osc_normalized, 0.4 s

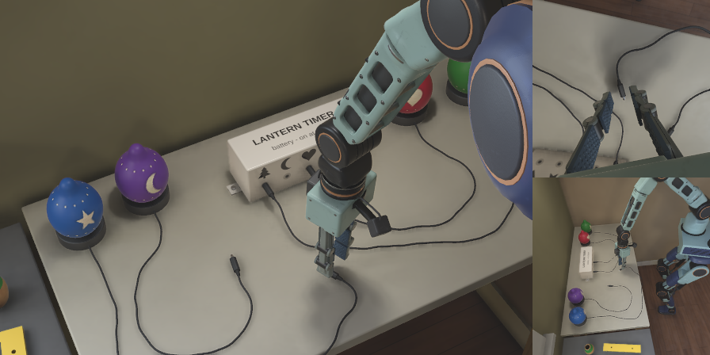R 458 191 54, 5 3 -100, -67 74 -1, 32. Base. Camera -324 402 1133, 66 -9 -74, -18 -98 -3

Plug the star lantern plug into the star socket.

[0.002, -0.002, -0.093, 0.000, 0.000, 0.000, 0.54, 0.000, 0.000, 0.000]
